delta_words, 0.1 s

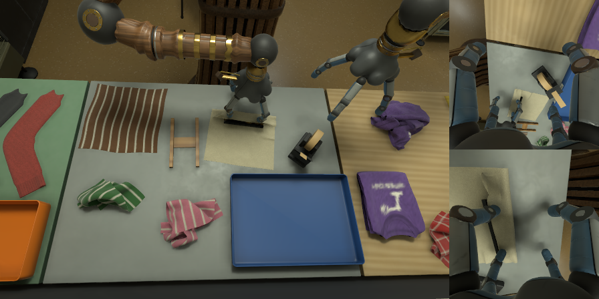R 136 765 499, 1 100 7, 79 -5 61, 135, tips 0 -78 179, 77 0 179, 0 77 179, -78 0 179. L 420 591 442, 0 100 0, 82 0 -57, 195, tips 0 110 179, 110 0 179, 0 -110 179, -110 0 179. Base. Camera 800, 6 93 37, 100 -7 0

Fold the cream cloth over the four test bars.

R down 2 near 1 open 1t500500500i500500500m500500500r500500500 L right 0t500500500i500500500m500500500r500500499 B500500500
